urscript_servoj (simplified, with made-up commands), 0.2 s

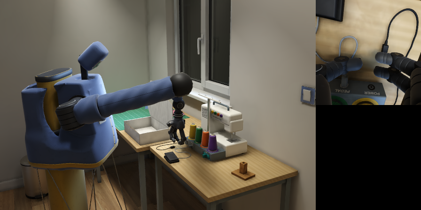R joints 105 -7 -103 104 -71 13 71, 524 283 51, -5 1 -100, -65 75 4, 22, tips 0 -23 159, 15 22 160, -15 21 160. Torso joints 545. Camera 834 -1647 858, -21 94 -27, 98 21 -4
servoj([1.8396, -0.1262, -1.7925, 1.8196, -1.2319, 0.2307, 1.2375])
rq_move(219)
set_thumb([0.000, -0.023, 0.159])
set_index([0.015, 0.022, 0.160])
set_middle([-0.015, 0.021, 0.160])
set_torso([0.545])

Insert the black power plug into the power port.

servoj([1.8281, -0.1731, -1.7943, 1.8661, -1.2309, 0.1735, 1.3161])
set_middle([-0.015, 0.022, 0.160])
